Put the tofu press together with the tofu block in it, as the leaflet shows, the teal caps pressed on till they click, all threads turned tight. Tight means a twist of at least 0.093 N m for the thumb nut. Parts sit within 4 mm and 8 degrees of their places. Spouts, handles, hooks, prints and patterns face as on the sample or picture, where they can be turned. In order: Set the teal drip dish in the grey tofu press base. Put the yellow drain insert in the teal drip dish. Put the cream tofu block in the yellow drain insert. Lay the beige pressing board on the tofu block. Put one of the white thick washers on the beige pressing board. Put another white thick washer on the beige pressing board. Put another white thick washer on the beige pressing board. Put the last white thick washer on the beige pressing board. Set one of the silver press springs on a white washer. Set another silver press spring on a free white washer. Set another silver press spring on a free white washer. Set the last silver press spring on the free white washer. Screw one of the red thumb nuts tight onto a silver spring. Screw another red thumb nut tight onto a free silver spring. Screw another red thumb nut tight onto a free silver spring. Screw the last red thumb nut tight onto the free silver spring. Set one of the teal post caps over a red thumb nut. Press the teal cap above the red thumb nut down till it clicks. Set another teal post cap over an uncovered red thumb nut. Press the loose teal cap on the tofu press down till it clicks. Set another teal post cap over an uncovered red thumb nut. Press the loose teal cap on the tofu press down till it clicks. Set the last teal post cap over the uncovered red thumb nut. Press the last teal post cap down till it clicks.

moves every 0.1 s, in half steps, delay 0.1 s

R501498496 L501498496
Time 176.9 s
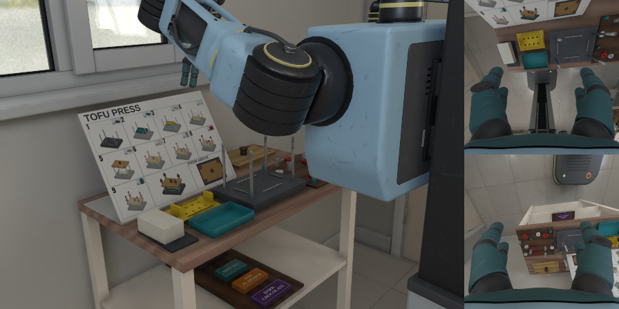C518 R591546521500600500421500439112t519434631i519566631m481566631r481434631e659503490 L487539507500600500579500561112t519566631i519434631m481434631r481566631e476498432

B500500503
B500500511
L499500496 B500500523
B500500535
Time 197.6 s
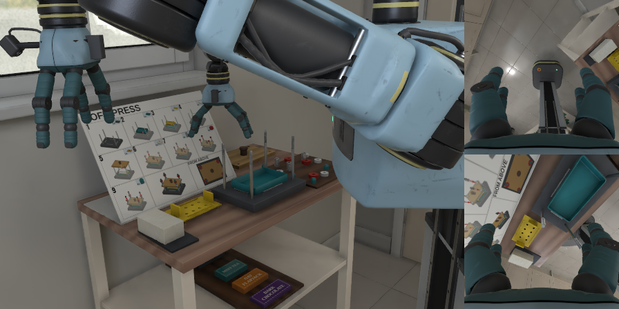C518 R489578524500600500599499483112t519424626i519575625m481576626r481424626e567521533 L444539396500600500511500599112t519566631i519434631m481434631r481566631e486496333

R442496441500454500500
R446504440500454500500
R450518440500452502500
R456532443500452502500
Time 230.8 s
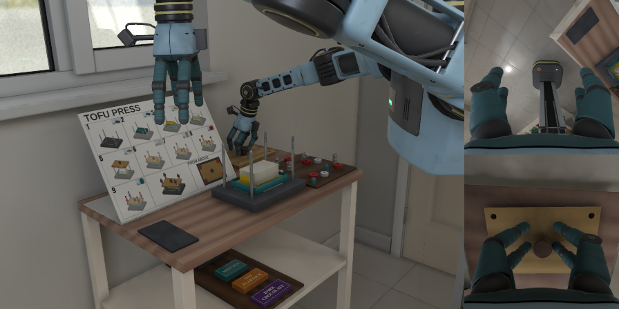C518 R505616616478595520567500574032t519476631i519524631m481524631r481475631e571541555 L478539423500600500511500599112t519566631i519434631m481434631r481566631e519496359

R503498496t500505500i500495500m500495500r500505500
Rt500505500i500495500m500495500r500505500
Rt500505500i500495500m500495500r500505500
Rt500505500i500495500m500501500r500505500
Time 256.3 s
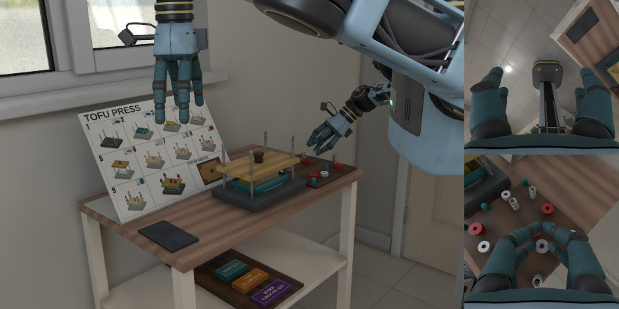C518 R565608589428570498497500600000t519495631i519508631m481518631r481483631e646542531 L478539423500600500511500599112t519566631i519434631m481434631r481566631e519496359

R420416436500476502500e493468517
R417420433500476502500e487474522
R417422431500476502500e482478526
R415422431500476502500e477474531
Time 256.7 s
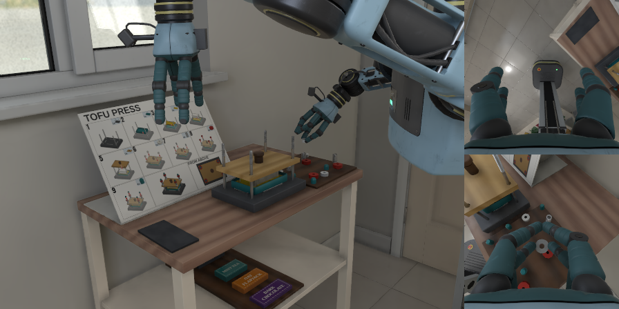C518 R553594580429570489485500599000t519495631i519508631m481518631r481483631e645536534 L478539423500600500511500599112t519566631i519434631m481434631r481566631e519496359

R415422429500474500500t500502499e470476536
R415424429500476500500i500497499e464480539
R417428431500476502500
R424440436500480502500
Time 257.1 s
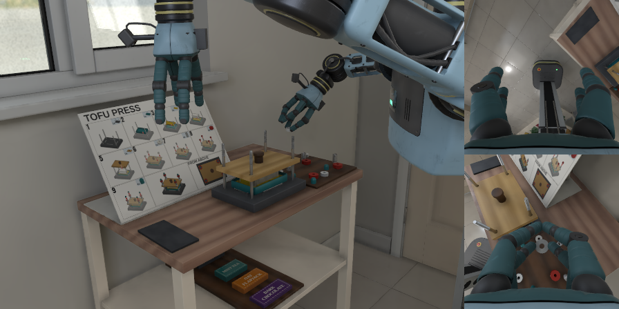C518 R539582569432570480472500596000t519495631i519508631m481518631r481483631e641532539 L478539423500600500511500599112t519566631i519434631m481434631r481566631e519496359

R435454446500482502500i500497498
R455476461
R473496476500492502500
R488504486
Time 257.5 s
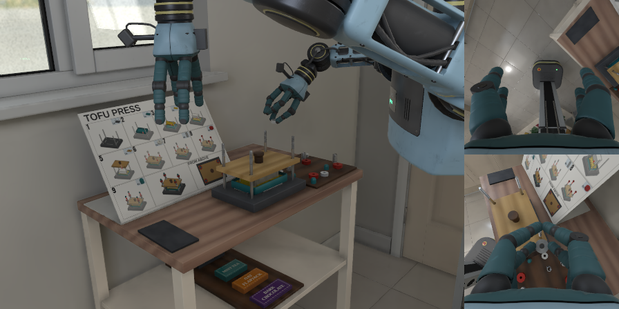C518 R528574560434570473462500592000t519495631i519508631m481518631r481483631e635530545 L478539423500600500511500599112t519566631i519434631m481434631r481566631e519496359

R495506493
R501504496
hold
hold
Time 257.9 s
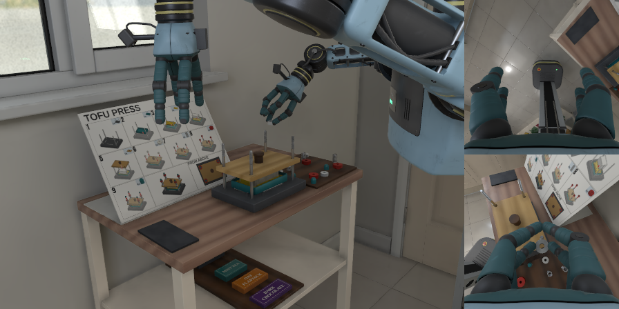C518 R526575558434570472460500592000t519495631i519508630m481518631r481483631e633530546 L478539423500600500511500599112t519566631i519434631m481434631r481566631e519496359

R502500498
hold
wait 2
R493500495
R485502490
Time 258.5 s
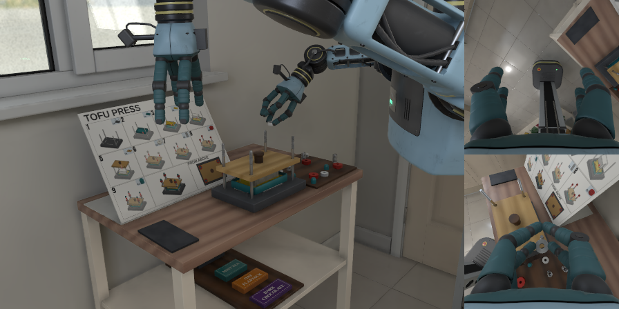C518 R526575558434569472460500592000t519495631i519508630m481518631r481483631e633530546 L478539423500600500511500599112t519566631i519434631m481434631r481566631e519496359

R476504486
R472508484
R479510489i500496499
R489510492
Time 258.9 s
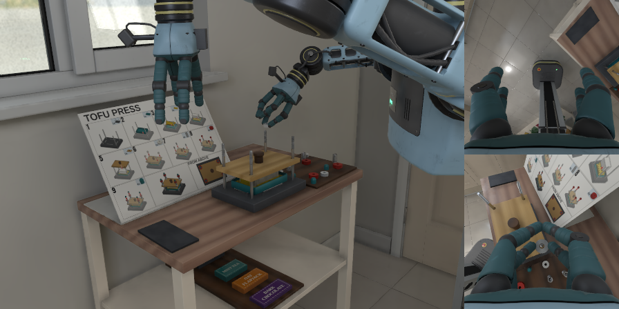C518 R522577556434570472460500592000t519495631i519508630m481518631r481483631e631529548 L478539423500600500511500599112t519566631i519434631m481434631r481566631e519496359

R497510495500500500500
R501510496
R502512498
R502516498
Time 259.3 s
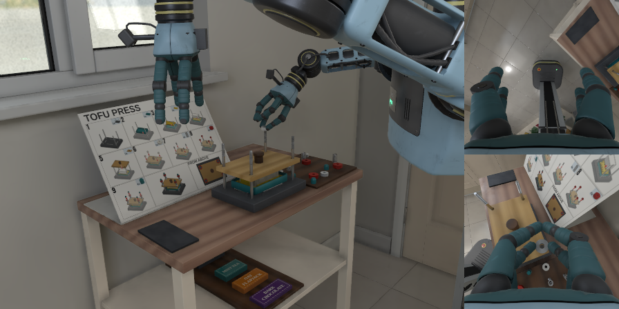C518 R521579556434570471460500592000t519495631i519508631m481518631r481483631e630529549 L478539423500600500511500599112t519566631i519434631m481434631r481566631e519496359

R502528498
R502542498
R502554498
R502558498e487516506
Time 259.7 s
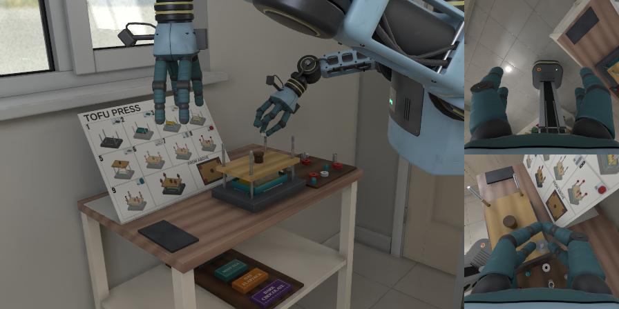C518 R521584556434570471460500592000t519495631i519508631m481518631r481483631e629529549 L478539423500600500511500599112t519566631i519434631m481434631r481566631e519496359

R502556498e487516506
R502548498
R503536496
R503524496
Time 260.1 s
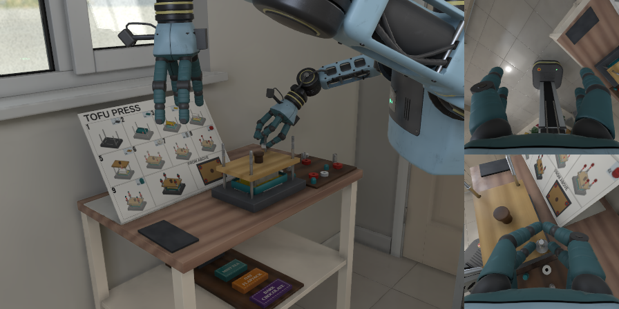C518 R521593556434570471460500592000t519495631i519508631m481518631r481483631e627532550 L478539423500600500511500599112t519566631i519434631m481434631r481566631e519496359

R502512498
Rt500501499i500497499
Rt500496500i500502499m500498499r500502499
Rt500487501i500511501m500503500r500497500
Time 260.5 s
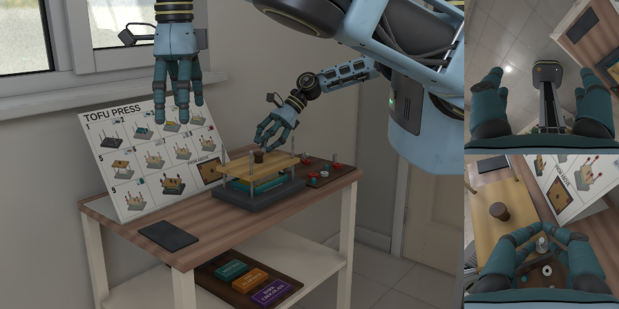C518 R521595556434570471460500592000t519495631i519508631m481518631r481483631e627532550 L478539423500600500511500599112t519566631i519434631m481434631r481566631e519496359

Rt500482500i500516500m500506500r500493500
Rt500485500i500514500m500506500r500493500
Rt500492500i500508500r500495500
Rm500502500r500498500
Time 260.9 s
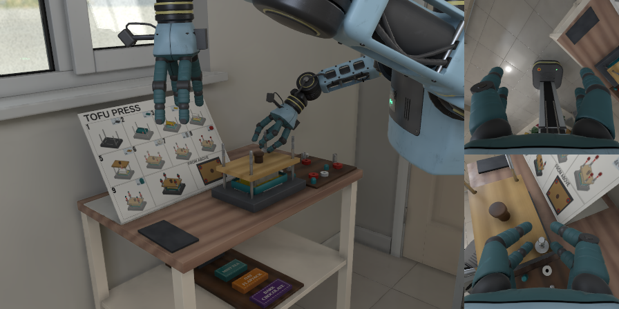C518 R521595556434570471460500592029t519477631i519522631m481523631r481477631e627532550 L478539423500600500511500599112t519566631i519434631m481434631r481566631e519496359

hold
Ri500501500
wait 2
R502488498
R502476498
R502450498
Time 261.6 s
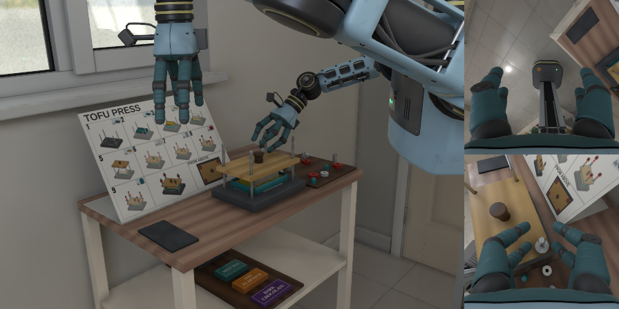C518 R521595556434570471460500592032t519476631i519524631m481524631r481476631e627532550 L478539423500600500511500599112t519566631i519434631m481434631r481566631e519496359

R502428498
R507412505500506498500
R514416514503516492500t500499500i500501500m500501500r500499500
R526446532504526488500
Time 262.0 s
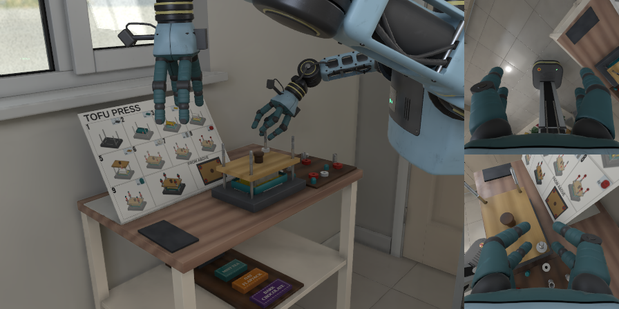C518 R521584557434570473462500592032t519476631i519524631m481524631r481476631e629530549 L478539423500600500511500599112t519566631i519434631m481434631r481566631e519496359

R535482548505536482500e522478487
R544512557505542481500
R546526561505544479500
R546534561503544478500
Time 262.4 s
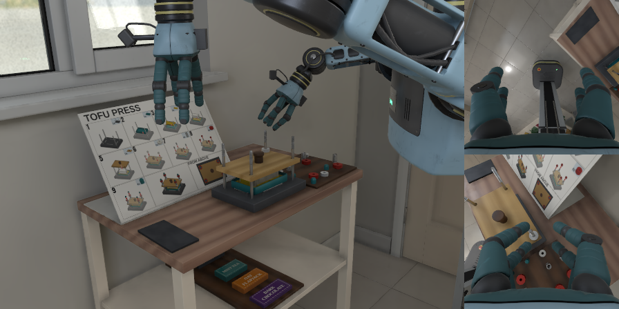C518 R527581565437577487480501598034t519475631i519525631m481525631r481475631e632526547 L478539423500600500511500599112t519566631i519434631m481434631r481566631e519496359

R544536559503544478500
R544538559501546478500
R544538559501546478500
R544540559499546478500
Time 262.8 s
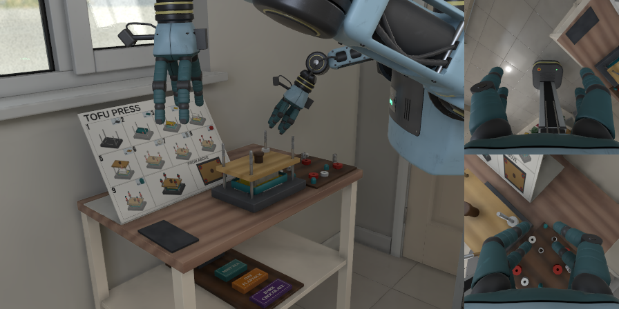C518 R534587575446584502505501600034t519475631i519525631m481525631r481475631e633521546 L478539423500600500511500599112t519566631i519434631m481434631r481566631e519496359

R544540559497546477500e482490512
R544540559495544479500
R546538561495546479500
R546540561493546479500
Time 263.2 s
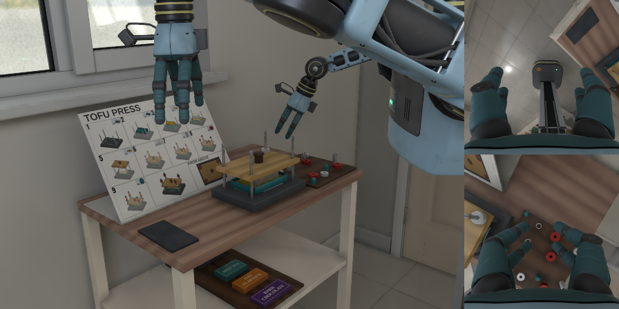C518 R541594585458590512530501595034t519475631i519525631m481525631r481475631e630519548 L478539423500600500511500599112t519566631i519434631m481434631r481566631e519496359

R544540561493546479500
R544540561491544480500
R544538561491544480500
R544538561488544482500
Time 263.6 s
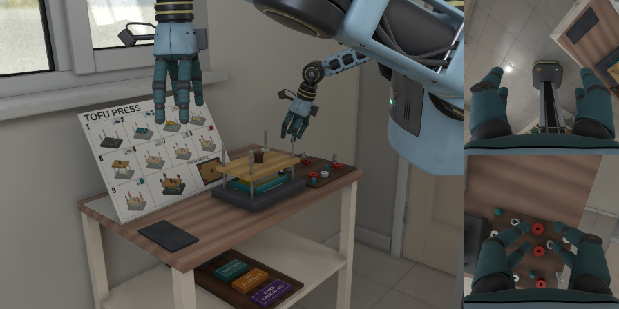C518 R548601596473595516553501585034t519475631i519525631m481525631r481475631e625519551 L478539423500600500511500599112t519566631i519434631m481434631r481566631e519496359

R542538559488544482500
R539534554488542484500
R535530548490536486500
R527522534491526491500
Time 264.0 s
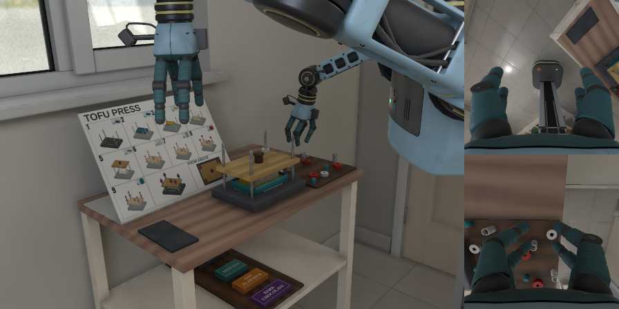C518 R555607605486598514572500569034t519475631i519525631m481525631r481475631e619520554 L478539423500600500511500599112t519566631i519434631m481434631r481566631e519496359

R519514523495518495500
R510506512
R505502505
R504500501500502498500
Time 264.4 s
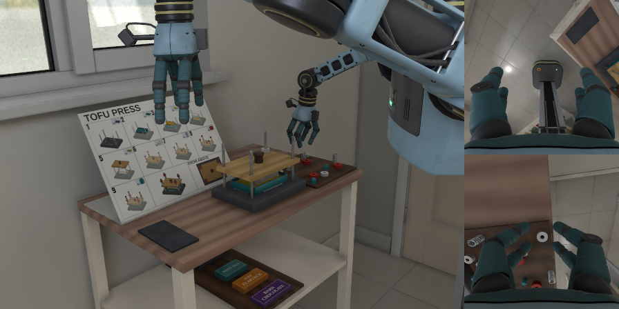C518 R558610609490599512579501562034t519475631i519525631m481525631r481475631e615522556 L478539423500600500511500599112t519566631i519434631m481434631r481566631e519496359

hold
hold
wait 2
R500506498
R500518498
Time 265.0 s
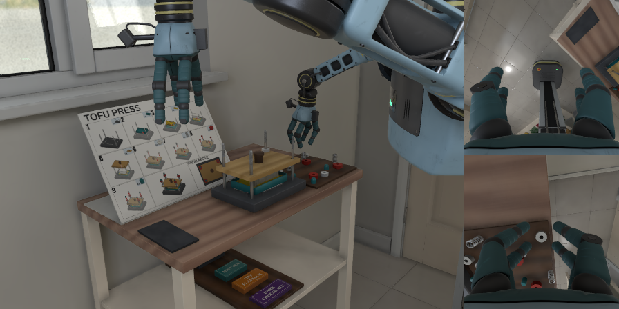C518 R558610610491599512579500561034t519475631i519525631m481525631r481475631e614522556 L478539423500600500511500599112t519566631i519434631m481434631r481566631e519496359

R502534498
R503544496
R502542498
R502532498
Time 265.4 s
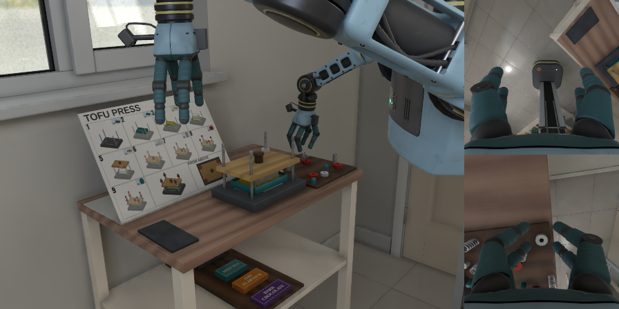C518 R558615610491599512579500561034t519475631i519525631m481525631r481475631e612523557 L478539423500600500511500599112t519566631i519434631m481434631r481566631e519496359

R500520498
hold
hold
hold
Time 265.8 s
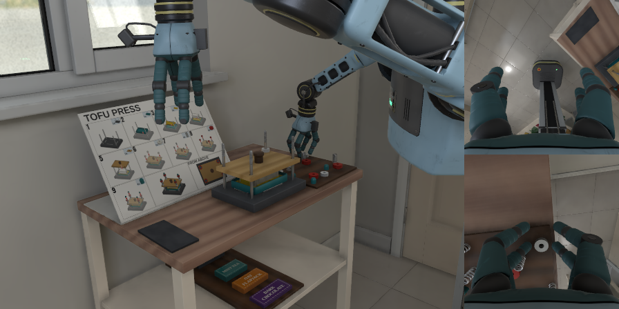C518 R558619610491599512579500561034t519475631i519525631m481525631r481475631e610524557 L478539423500600500511500599112t519566631i519434631m481434631r481566631e519496359

hold
R502500498t500505500i500495500m500495500r500504501
R502498498
Rt500505500i500495500r500504500
Rt500505500i500495500m500495500r500506500
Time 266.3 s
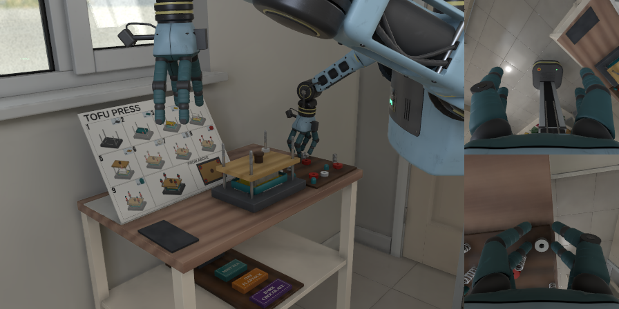C518 R558619610491599512579500561028t519478631i519522631m481522631r481476631e610524558 L478539423500600500511500599112t519566631i519434631m481434631r481566631e519496359

Rt500505500i500495500m500495500r500506500
Rt500505500i500495500m500495500
Rt500505500i500495500m500495500r500506500
Rt500505500i500495500m500495500r500506500
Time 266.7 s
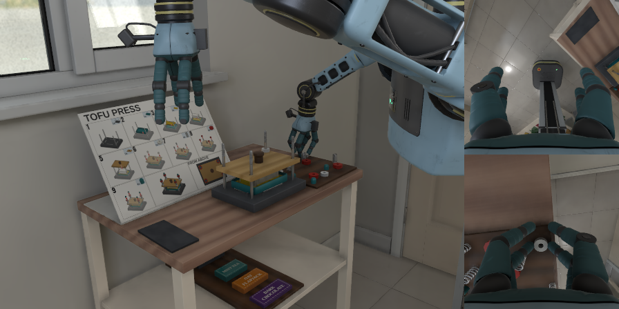C518 R558619610491599512579500561016t519484631i519517631m481517631r481479632e610524557 L478539423500600500511500599112t519566631i519434631m481434631r481566631e519496359

R502500498t500505500i500495500m500501500r500501499
Rt500505500i500495500m500501500r500501499
Rt500505500i500495500
Rt500505500i500495500
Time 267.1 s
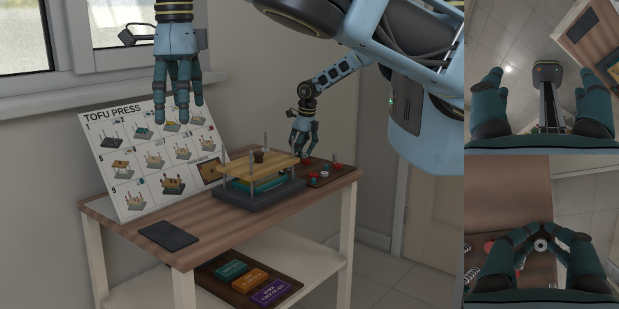C518 R558619610491599512579500561005t519490631i519511631m481517631r481479632e610524557 L478539423500600500511500599112t519566631i519434631m481434631r481566631e519496359

Rt500504500i500495500
Rt500501499i500499499m500497499r500503499
Rt500504498i500494497m500492498r500508498
R502498498t500503498i500496497m500494498r500506498
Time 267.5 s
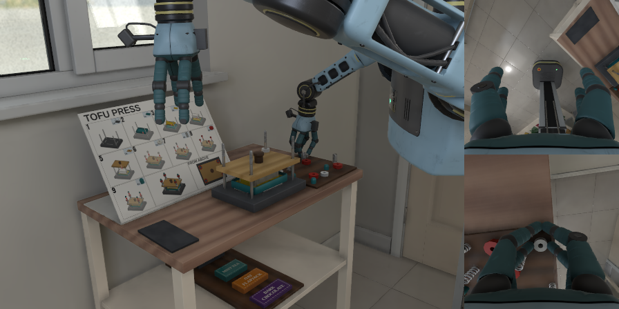C518 R558619610491599512579500561000t519494632i519508631m481517631r481479631e610524557 L478539423500600500511500599112t519566631i519434631m481434631r481566631e519496359

R500490498i500496498
R501476496e515500496
R499454492500506500500
R499432482500512502500
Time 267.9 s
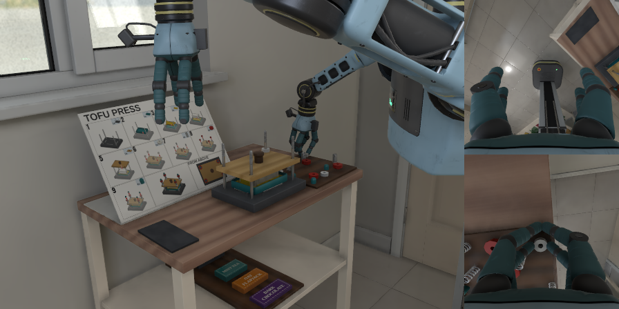C518 R558618610491599512579500561000t519495631i519507630m481516631r481480631e611524557 L478539423500600500511500599112t519566631i519434631m481434631r481566631e519496359

R492416458500524500500
R487408437500534500500
R482406418500540500500
R479406408500544500500e537478481
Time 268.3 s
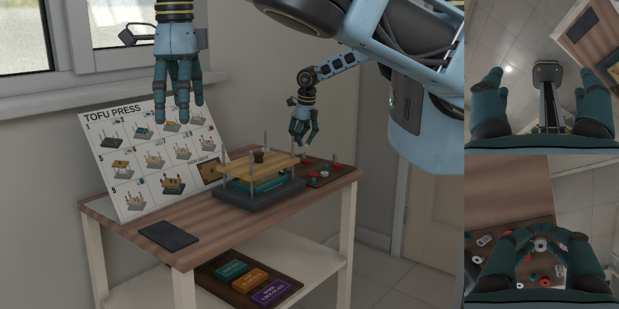C518 R557606605492599513585500553000t519495631i519507630m481516631r481480631e617520555 L478539423500600500511500599112t519566631i519434631m481434631r481566631e519496359

R478408400500546500500e535482481
R477410398500546500500
R475414395498546500500
R475418393498546500500
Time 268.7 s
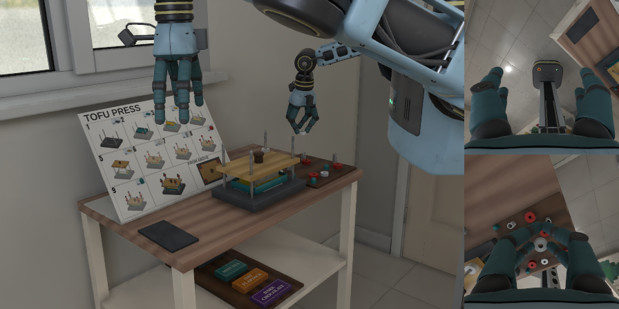C518 R553592590495599515595500530000t519495631i519507630m481516631r481480631e624517551 L478539423500600500511500599112t519566631i519434631m481434631r481566631e519496359

R474422389498546500500t500502499i500497499
R474430385498546500500e489504506
R473442379498546500500
R472456375498546500500
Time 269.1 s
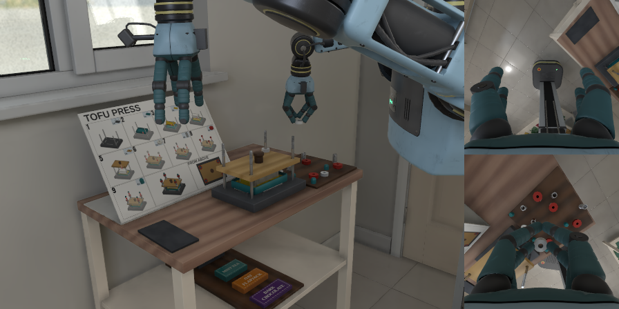C518 R549579573499599516600500505000t519494631i519508631m481516631r481480631e625515551 L478539423500600500511500599112t519566631i519434631m481434631r481566631e519496359

R470472370498546500500
R470488372498544500500
R474504385498540500500
R480516404498532500500
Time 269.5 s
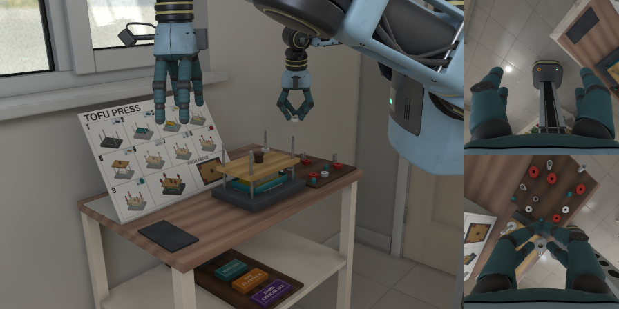C518 R544573553503599516598501480000t519494631i519508631m481516631r481480631e619517554 L478539423500600500511500599112t519566631i519434631m481434631r481566631e519496359

R486520433498524500500
R494522461498514500500
R499518482498508500500
R501512492
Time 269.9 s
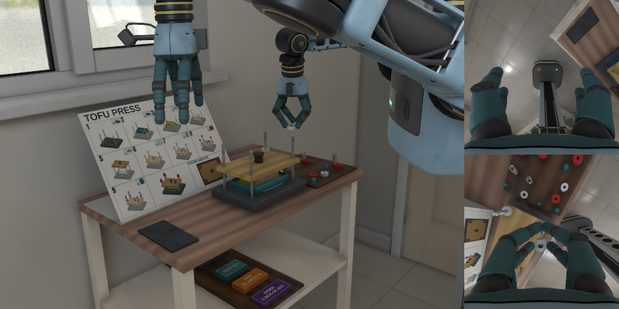C518 R541576541505599515594500465000t519494631i519508631m481516631r481480631e611519557 L478539423500600500511500599112t519566631i519434631m481434631r481566631e519496359

hold
R501502496
hold
hold
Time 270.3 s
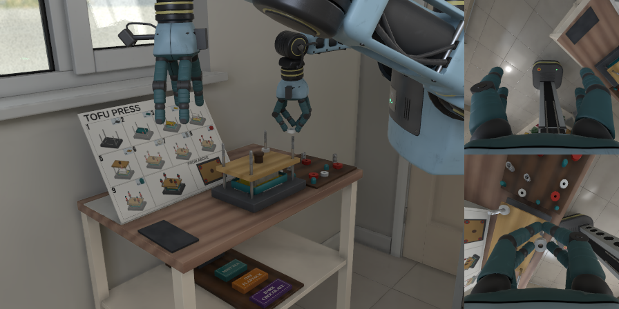C518 R541578540506599514593500463000t519494631i519508631m481516631r481480631e610519557 L478539423500600500511500599112t519566631i519434631m481434631r481566631e519496359

Rt500501499
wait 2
R507500507t500502499
R510504514
R512508516i500496499
R510510514
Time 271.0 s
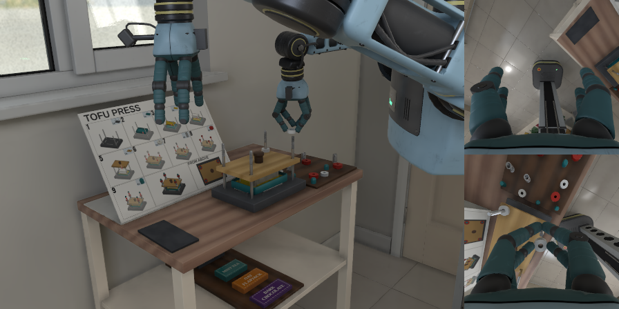C518 R541578541505599514593500463000t519494630i519507630m481516631r481480631e611518557 L478539423500600500511500599112t519566631i519434631m481434631r481566631e519496359

R507512507
R506514503t500503499
R504514499
R502514498
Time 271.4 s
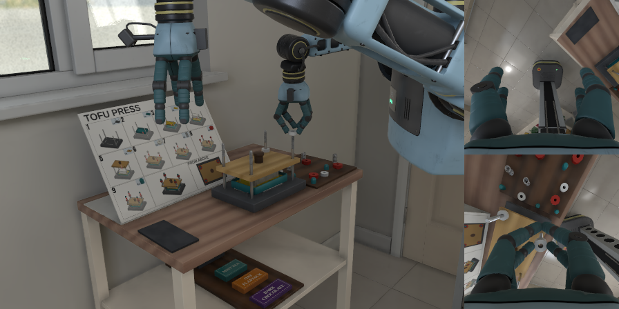C518 R543580543505599514593500463000t519494630i519507631m481516631r481480631e613518556 L478539423500600500511500599112t519566631i519434631m481434631r481566631e519496359

R502524498t500502499i500497498
R500538498
R502552498
R502560498e487514506
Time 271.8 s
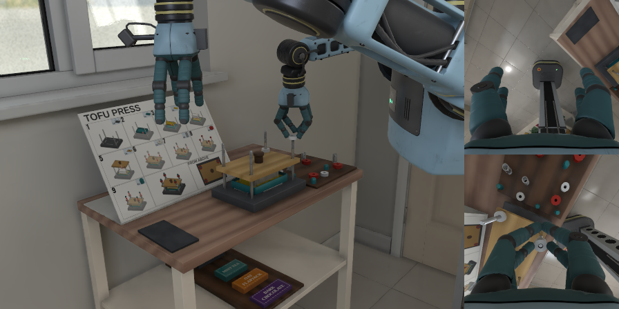C518 R543584543506599514593500463000t519494630i519507630m481516631r481480631e612518556 L478539423500600500511500599112t519566631i519434631m481434631r481566631e519496359

R503558496i500497499e487516506
R503552496e483512504
R503540496
R502526498
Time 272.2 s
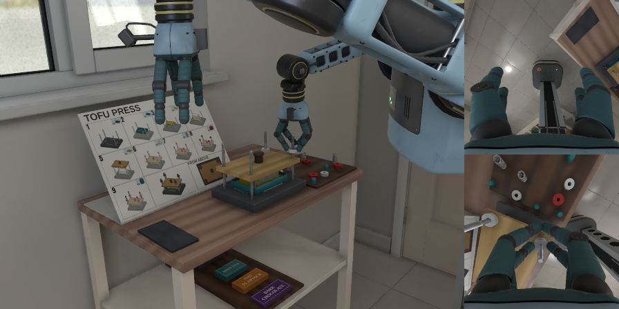C518 R543594543506599514593500463000t519494630i519507630m481516631r481480631e610519557 L478539423500600500511500599112t519566631i519434631m481434631r481566631e519496359

R500512498
R500506498i500497499
Rt500497500i500502500m500498499r500503499
R502500498t500488501i500511501m500504500r500498500
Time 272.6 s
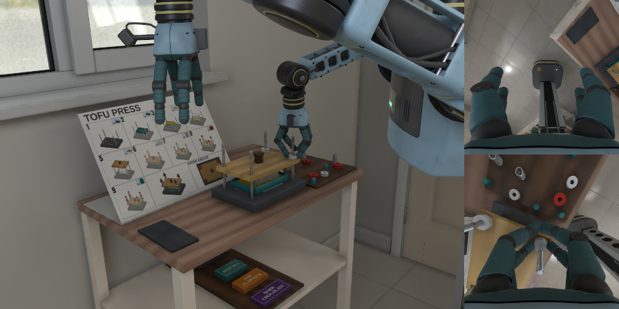C518 R543597543505599514593500463000t519494630i519507630m481516631r481480631e609520557 L478539423500600500511500599112t519566631i519434631m481434631r481566631e519496359

Rt500483501i500516501m500508500r500496500
Rt500485500i500514500m500508500r500495500
Rt500492500i500509500
Rr500498500
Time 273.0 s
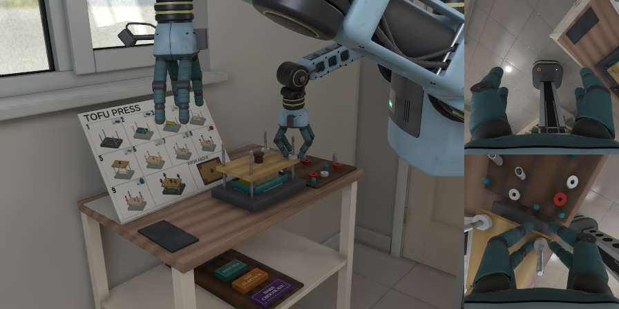C518 R543598543505599514593500463025t519479631i519520631m481522631r481477631e609520557 L478539423500600500511500599112t519566631i519434631m481434631r481566631e519496359

Rm500501500
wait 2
R502490498
R502478498
R502456498
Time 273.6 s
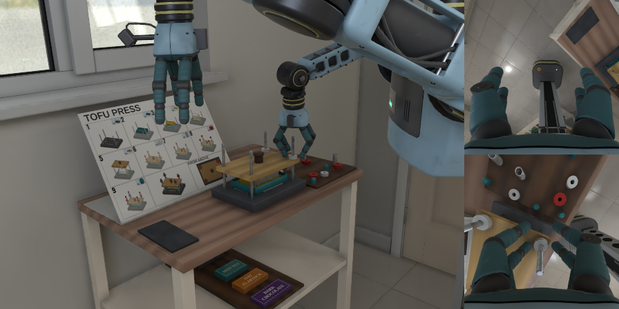C518 R543597543505599514593500463032t519476631i519524631m481525631r481475631e609520557 L478539423500600500511500599112t519566631i519434631m481434631r481566631e519496359

R500434498
R502410498
R510396503502502498500t500499500i500501500m500501500r500499500
R535412521507504497500e545488484
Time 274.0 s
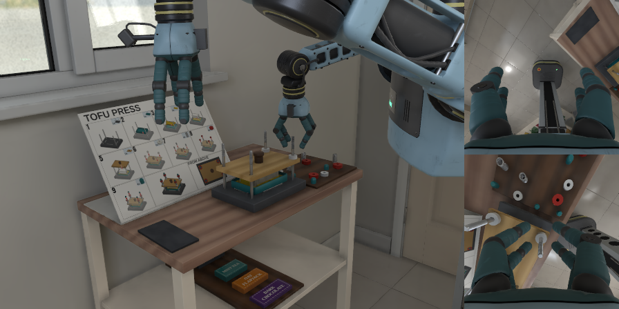C518 R543588543505599514593500463032t519476631i519524631m481525631r481475631e612518556 L478539423500600500511500599112t519566631i519434631m481434631r481566631e519496359

R561446539509508495500e567480473
R577498552511510496500i500501500e570478466
R581544552513510494500
R576576549513510494500
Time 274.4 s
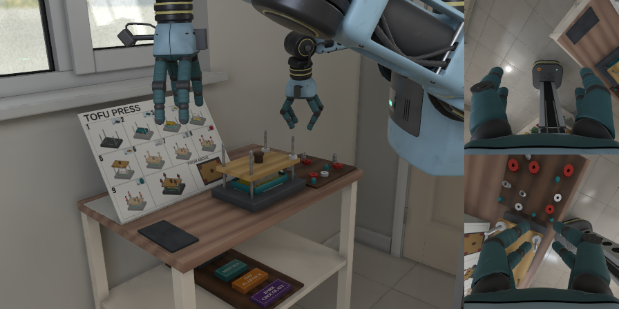C518 R550578548507598518592500460034t519475631i519525631m481525631r481475631e621515553 L478539423500600500511500599112t519566631i519434631m481434631r481566631e519496359

R568594544513510492500 L500500498
R561602539513510494500
R557604537513510494500
R550596532511508496500e487502508
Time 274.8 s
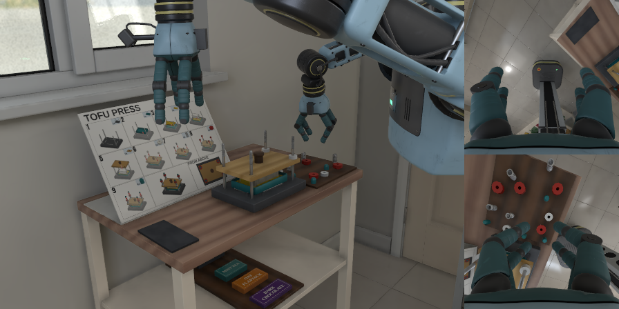C518 R561592556512596524589500455034t519475631i519525631m481525631r481475631e626512549 L478539423500600500511500599112t519566631i519434631m481434631r481566631e519496359

R545582525511506496500
R532558517508504497500
R523538511507504497500
R511520506
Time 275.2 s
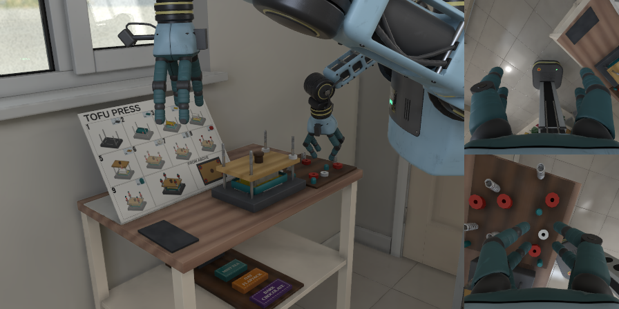C518 R569606561516594529587500451034t519475631i519525631m481526631r481475631e623512551 L478539423500600500511500599112t519566631i519434631m481434631r481566631e519496359

hold
R504502501
R502500498
hold
